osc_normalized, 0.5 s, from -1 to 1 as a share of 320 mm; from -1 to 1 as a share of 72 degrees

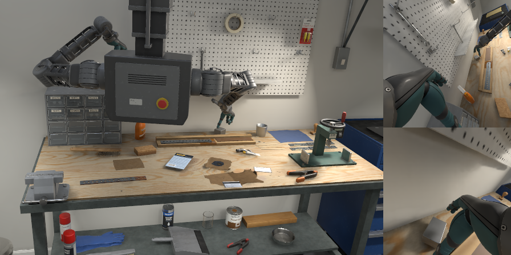R 725 -379 80, 16 21 -96, 80 -60 0, 96, tips 15 -12 123, 24 105 124, 7 106 125, -10 40 66. L 459 215 481, 0 0 -100, -87 50 0, 96, tips 15 12 123, 21 -106 124, 4 -106 125, -13 -107 122. Base. Camera -1509 -183 877, 94 0 -35, 2 -100 6

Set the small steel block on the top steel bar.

[0.020, 0.033, -0.082, 0.000, 0.001, -0.007, -0.62, 0.000, 0.032, 0.004, 0.000, -0.020, 0.003, 0.000, -0.025, 0.000, 0.000, 0.000, 0.000, 0.000, 0.000, 0.000, 0.000, 0.000, 0.000, -1.00, 0.000, 0.000, 0.000, 0.000, 0.000, 0.000, 0.000, 0.000, 0.000, 0.000, 0.000, 0.000, 0.000, 0.000, 0.000]
